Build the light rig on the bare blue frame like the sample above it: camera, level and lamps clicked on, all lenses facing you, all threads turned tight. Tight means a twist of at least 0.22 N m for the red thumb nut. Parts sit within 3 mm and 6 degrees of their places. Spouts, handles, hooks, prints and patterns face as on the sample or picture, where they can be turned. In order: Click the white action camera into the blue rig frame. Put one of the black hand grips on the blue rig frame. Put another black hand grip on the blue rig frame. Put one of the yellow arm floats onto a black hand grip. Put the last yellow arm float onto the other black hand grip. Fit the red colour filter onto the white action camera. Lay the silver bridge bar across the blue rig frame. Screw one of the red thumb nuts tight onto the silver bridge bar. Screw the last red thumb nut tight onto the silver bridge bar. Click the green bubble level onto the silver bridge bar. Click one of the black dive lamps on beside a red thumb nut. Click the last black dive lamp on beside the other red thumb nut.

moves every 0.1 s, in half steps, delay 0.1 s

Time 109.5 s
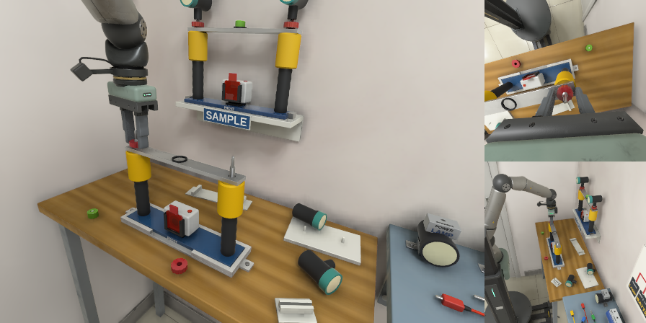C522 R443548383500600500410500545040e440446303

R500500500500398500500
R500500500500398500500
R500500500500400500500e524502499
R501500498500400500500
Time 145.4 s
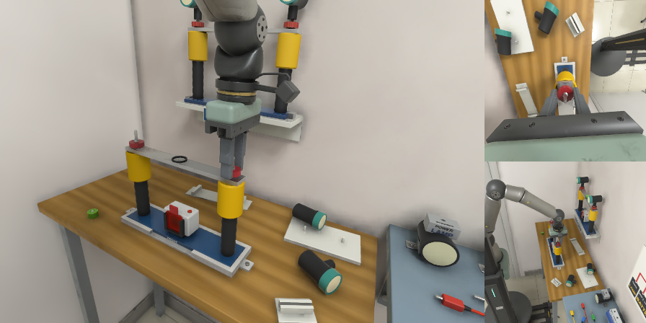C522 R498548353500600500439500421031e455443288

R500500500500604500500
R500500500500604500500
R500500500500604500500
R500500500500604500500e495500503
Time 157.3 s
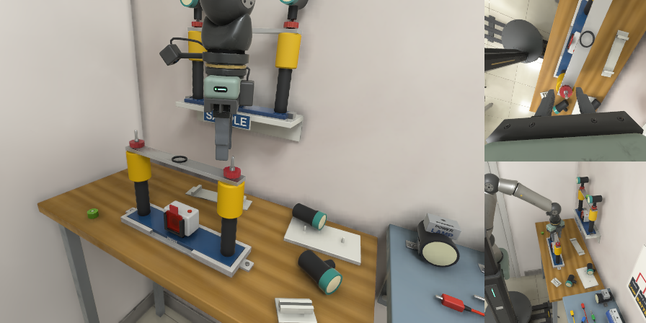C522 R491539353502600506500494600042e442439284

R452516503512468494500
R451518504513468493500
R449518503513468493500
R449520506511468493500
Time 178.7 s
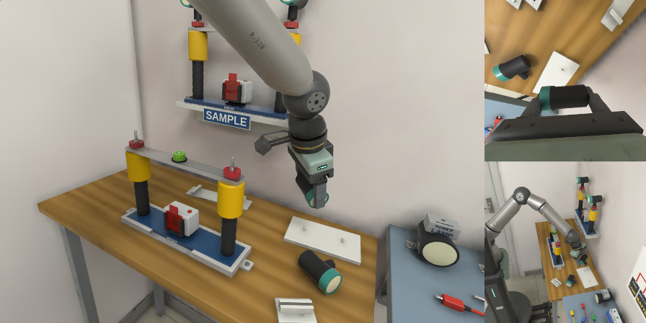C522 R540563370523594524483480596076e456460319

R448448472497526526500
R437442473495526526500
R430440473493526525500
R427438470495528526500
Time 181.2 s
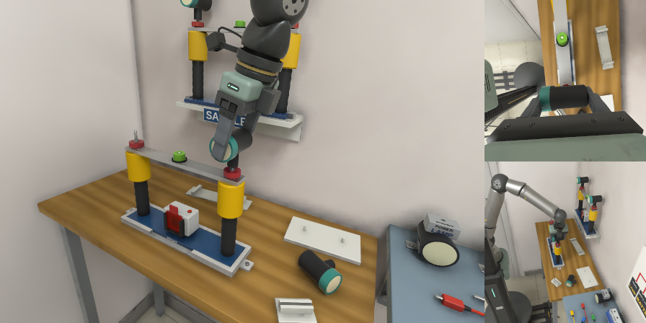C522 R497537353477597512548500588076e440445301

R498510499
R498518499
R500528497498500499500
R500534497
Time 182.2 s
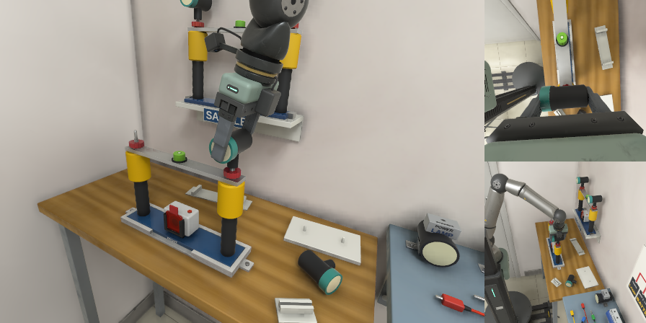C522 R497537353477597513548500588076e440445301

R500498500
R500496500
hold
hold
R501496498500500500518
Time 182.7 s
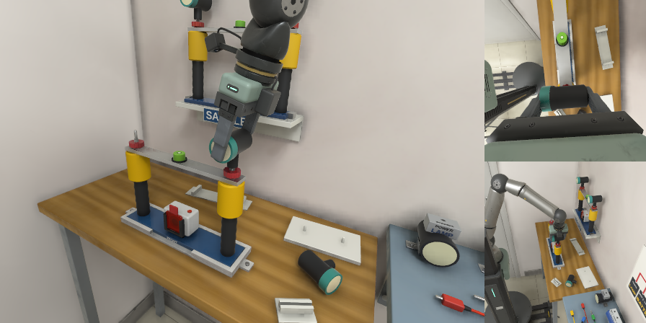C522 R496537353477597512548500588076e440445301

hold
hold
hold
hold
hold
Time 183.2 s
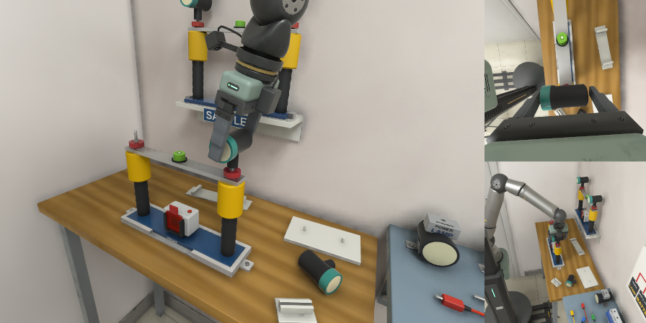C522 R497536353477597512548500588094e440445300

R504478498
R511458493498498499500
R525466484501490488500
R540490478502484478503
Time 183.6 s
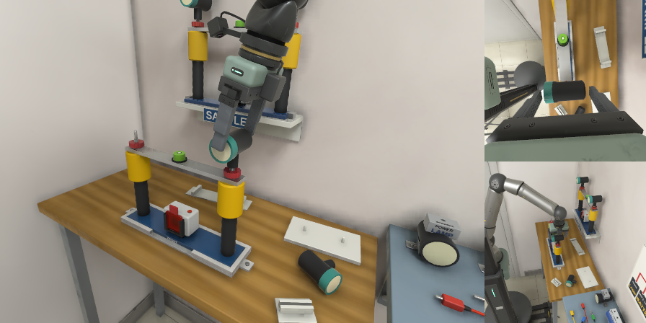C522 R500530351481597512545498589094e439443297

R545518475503480474500
R544538476504478470500
R543544478504476470500
R543544478502476471500
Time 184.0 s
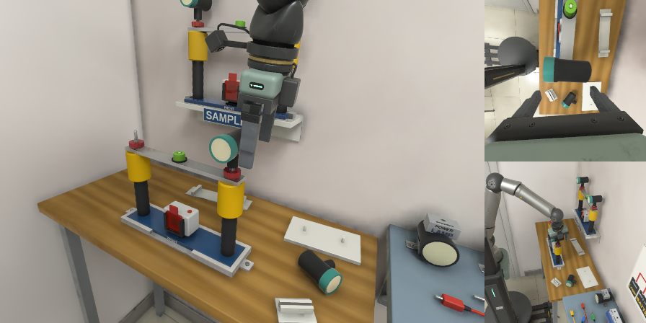C522 R509537346500599513528488595097e439442295

R543546481502478471500
R539546483504478470500
R538546484502478468500
R540548485501478470500
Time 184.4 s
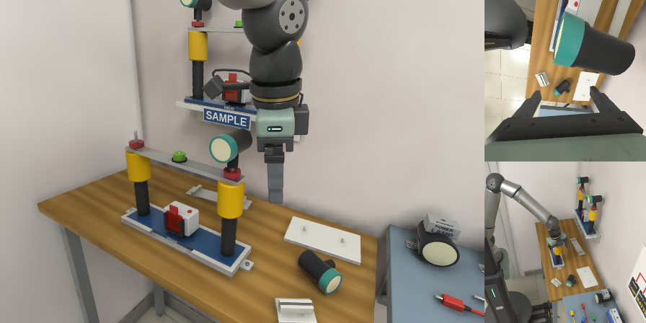C522 R519547342520597516507482598097e440442295

R537550488501478470500
R536552490501478470500
R533552493501480470500
R532554495499480469500
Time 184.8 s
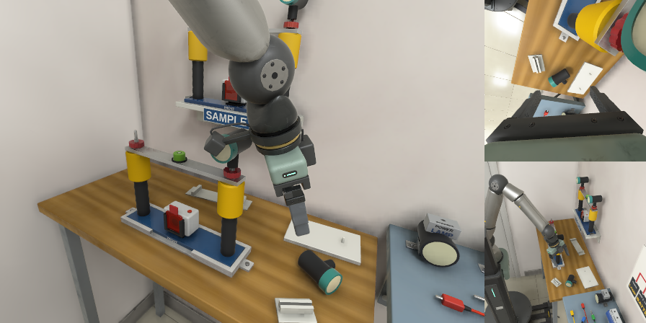C522 R527559339538590521486483598097e445444297

R531554494499478469500
R531554496499478469500
R531554499498480468500e575526505
R525556504498480468500
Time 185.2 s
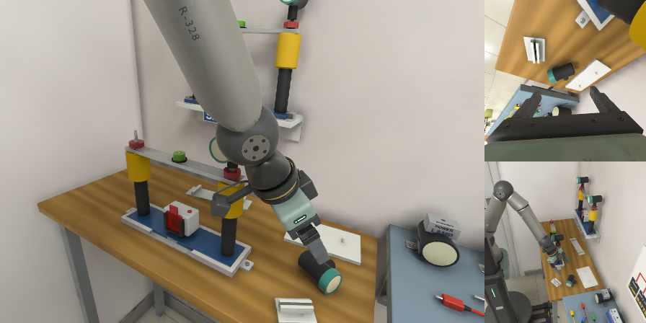C522 R534571338555579527467491594097e461448297

R522558507498480470500
R523556506498480470500
R517548508500484474500
R511536506499488482500
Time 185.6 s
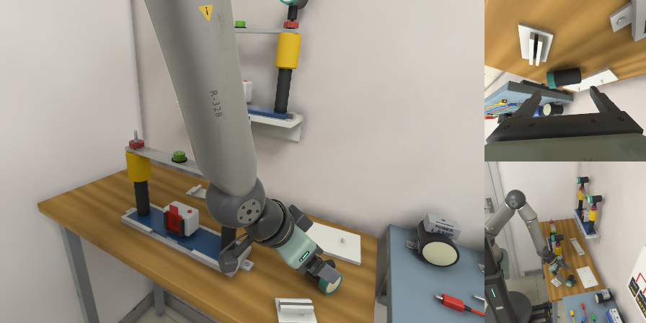C522 R538583340566566535453501588097e474459306

R507518501499494489500
hold
hold
hold
hold
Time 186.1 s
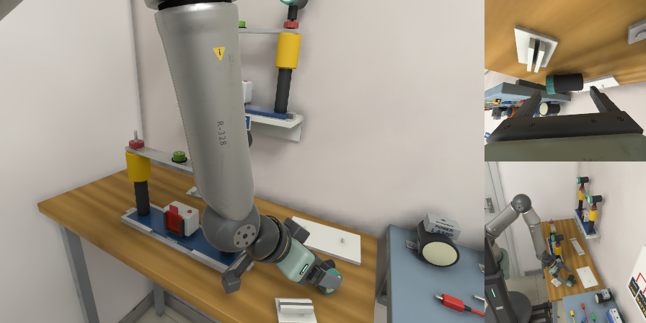C522 R539586340569563536451504587097e476462309

R509512505
R518524509
R521528512500498500500
R520526510
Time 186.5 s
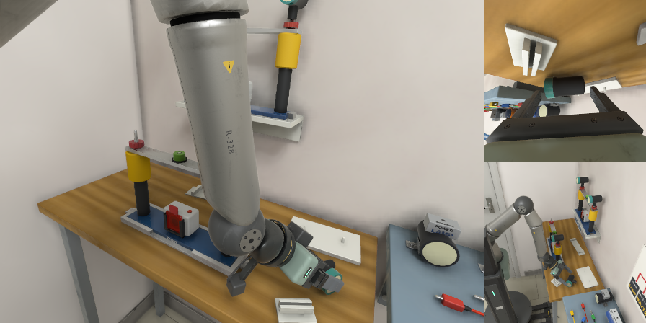C522 R542590342568563537450504587097e479466311

R518526509
R515524510
R509514505
hold
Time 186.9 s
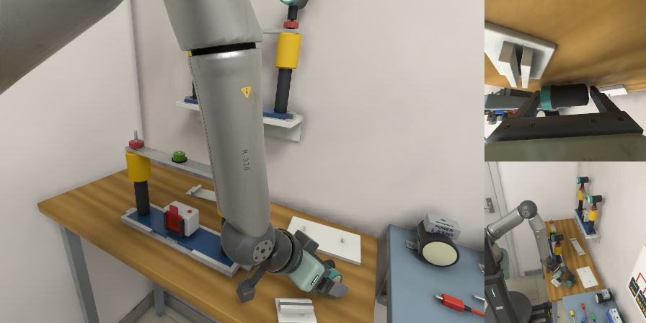C522 R546595343568563537450504587097e483470313

hold
R498500499500500500460
R500500500500500500460
R500498500500500500460
R500498500500500500490
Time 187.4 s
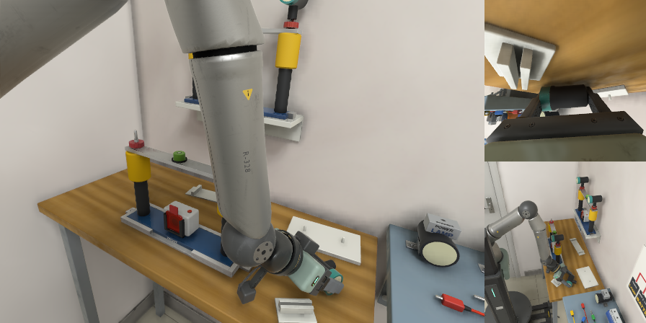C522 R545595343568563537450504587076e482470313

R500500500500500500490
R500500500500500500490
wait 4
R500478500
R498456499500502500500
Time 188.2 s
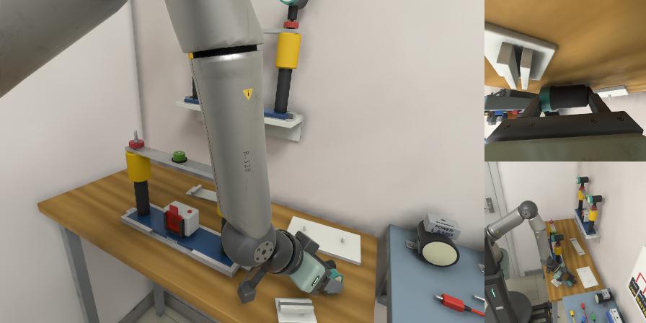C522 R546593343568563537450504587076e482469312

R492442497500502503500
R484436495504504508500
R467426487506508518500
R454418481506510525500
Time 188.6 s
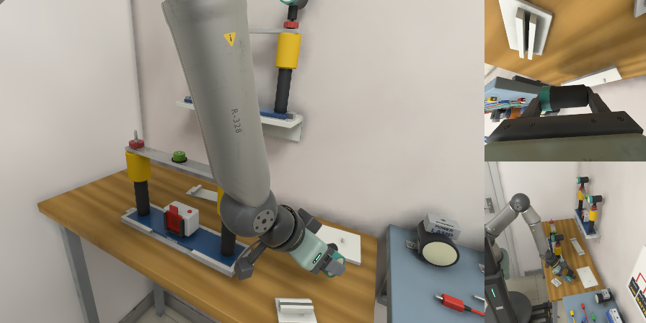C522 R541579342565567536453498588076e472456303

R446414478506512531500
R443416478507512533500
R442414480508512532500
R442414480506512531500
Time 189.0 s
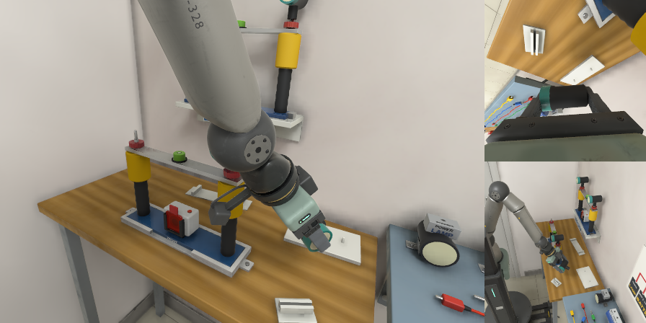C522 R529560337551579535464483592076e455441284

R442414480506512531500
R444414481508512532500
R445414479507512533500
R444414481505512532500
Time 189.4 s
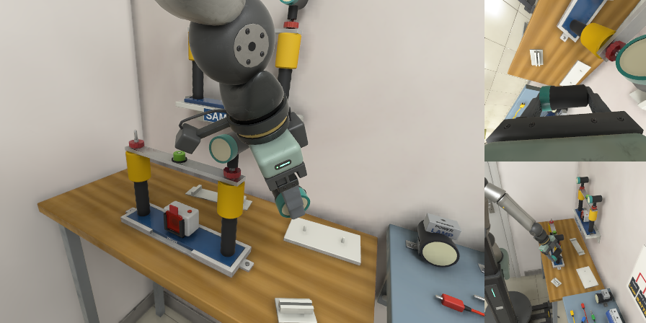C522 R516541332534587535478471593076e439436266

R435416489505512532500
R428422497505512532500
R420434508504512531500
R413444523501512528500
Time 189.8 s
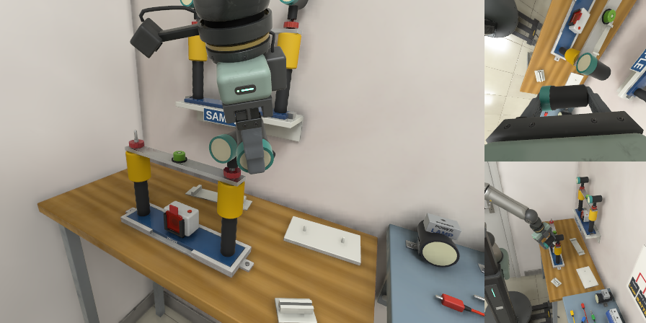C522 R500524331516592537495464593076e430435253

R407456537499514527500
R407470547498514529500
R409484558495514529500
R414494567494514531500
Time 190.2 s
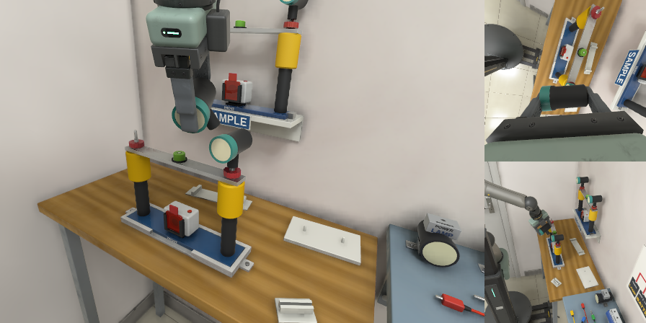C522 R480517341500594533512467594076e429436252

R421504575494514531500
R427514577492514529500
R428518581491516531500
R428516581491516531500
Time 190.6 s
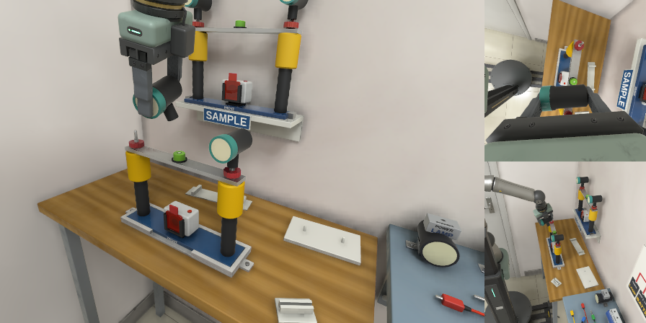C522 R463519358482594528530478593076e434435265

R430516580492514529500
R430516580492514529500
R430516580491516531500
R436518574491514528500e524518570
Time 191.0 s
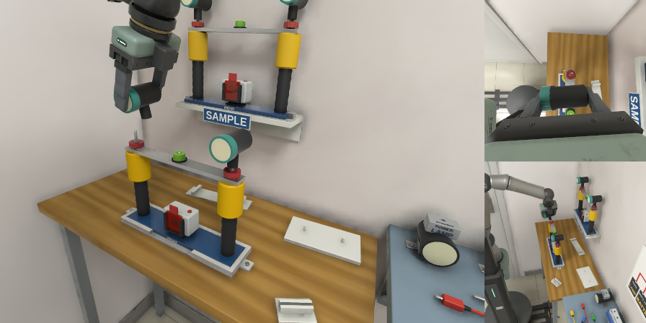C522 R447523376463590525544493590076e439438282

R456526552495510519500
R480530525498506509500
R493520509500502503500
hold
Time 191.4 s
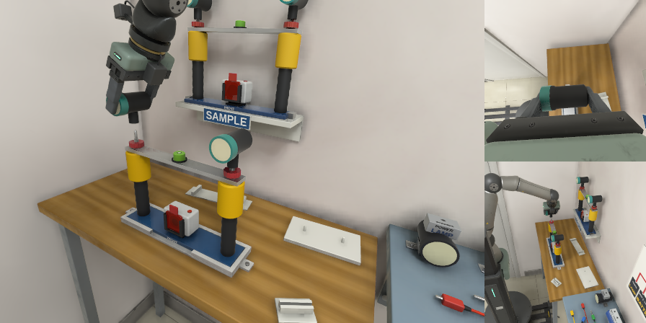C522 R441528383457587524548500588076e442441290

hold
R500498500
hold
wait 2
R502510501
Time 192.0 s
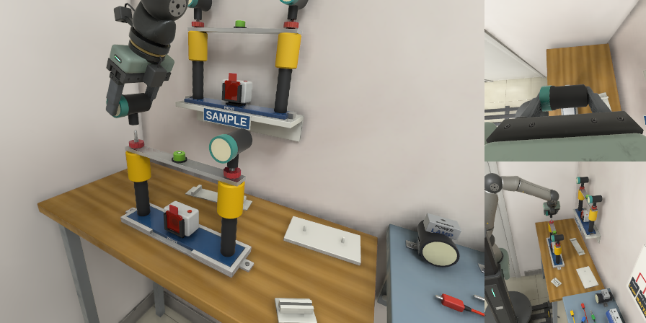C522 R441528383457587524548500588076e442441290

R502522501
R502526501
R500522500
R500522500
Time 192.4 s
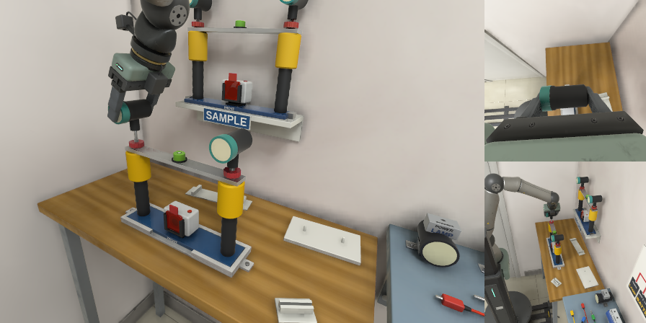C522 R441533383457587524548500588076e443441292

R500522500
hold
hold
R498508499
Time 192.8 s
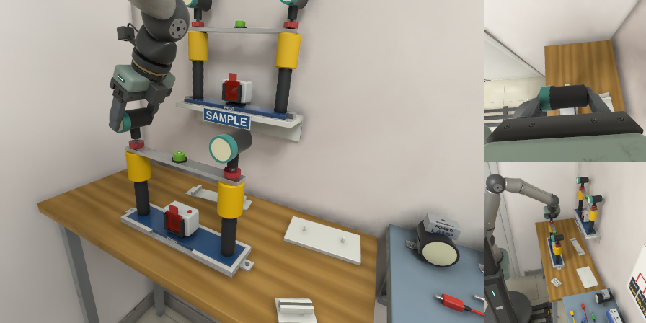C522 R441536383457587524548500588076e443442293

R500518497
R500526497498500499500
R500532497
R500532497
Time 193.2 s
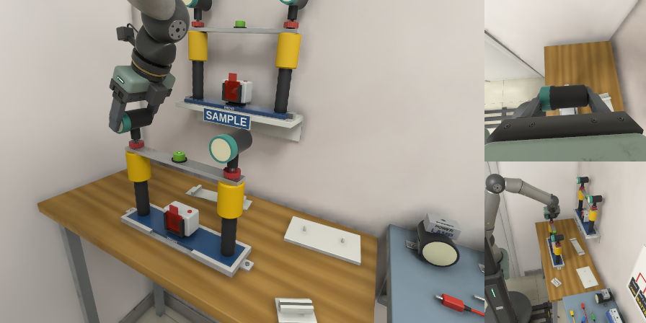C522 R441536383456586525548499588076e443442293

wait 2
R500524497
R498514499
R498506499
R500498500
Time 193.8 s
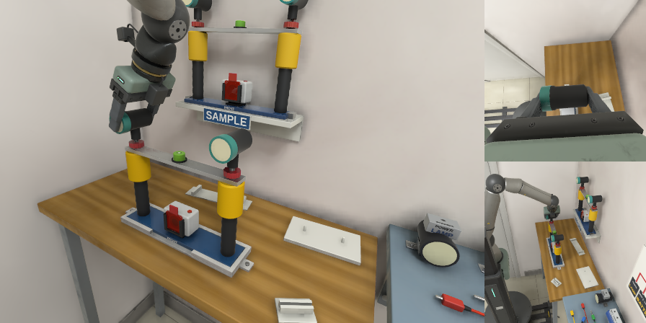C522 R441536383457587525548499588076e443442293

R500496500
hold
hold
R500496500500500500518
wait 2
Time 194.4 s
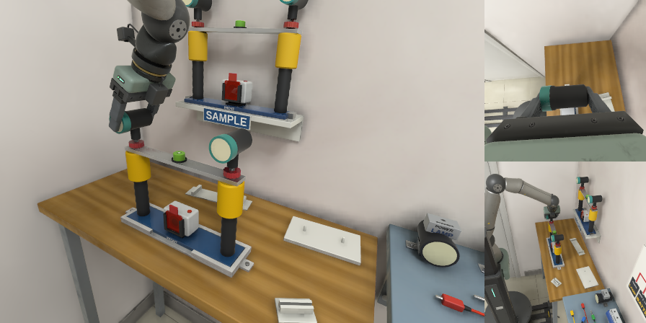C522 R441536383456587525548499588090e443442293

hold
R502492497
R511474493
R516452487500500500516
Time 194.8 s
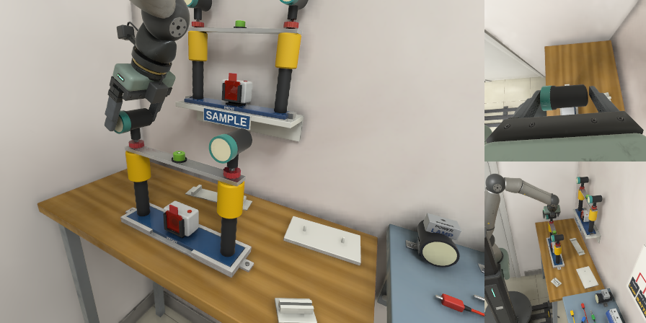C522 R441534383456587525548499588094e442441291

R517434478
R512422469
R505420458
R499430459
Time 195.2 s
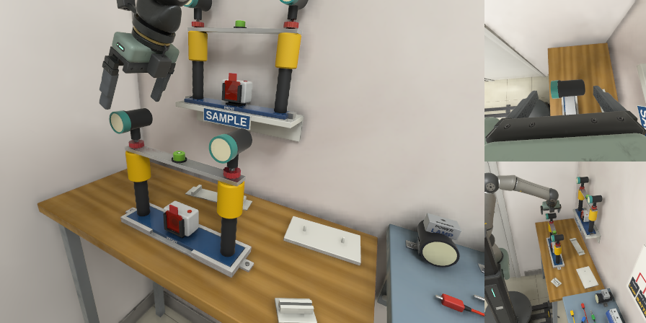C522 R444519377457587525548499588110e439438281

R500446467
R500466480
R499486492
hold
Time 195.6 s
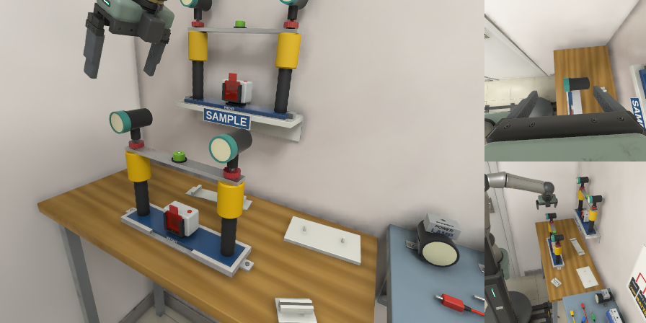C522 R444508371457587525548499588110e437436275

hold
hold
hold
hold
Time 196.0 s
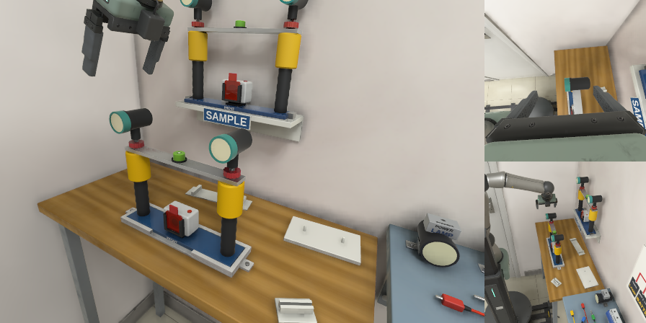C522 R444508371457587525548499588110e437436275

hold
hold
hold
hold
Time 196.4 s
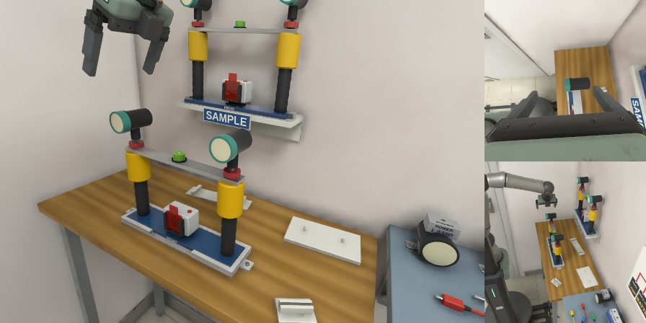C522 R444508371456587524548499588110e437436275

hold
hold
hold
hold
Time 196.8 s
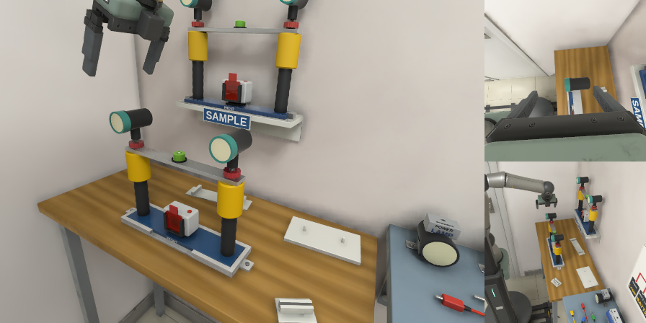C522 R444508371456587524548499588110e437436275

done
